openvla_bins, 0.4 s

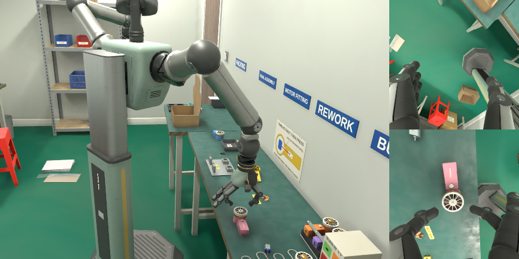R 170 274 1138, -6 94 35, -100 -4 -7, 57, tips 0 -38 135, 23 98 133, 0 37 137, -23 97 134. L -402 -359 1905, -4 94 35, 71 27 -65, 126, tips 0 76 145, 23 -74 147, 0 -74 147, -23 -74 147. Base. Camera 727, 4 -94 -35

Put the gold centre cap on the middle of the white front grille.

128 122 126 128 128 128 114 128 128 130 128 129 128 128 128 128 128 129 127 128 128 128 128 128 128 255 128 128 128 128 128 128 128 128 128 128 128 128 128 128 128
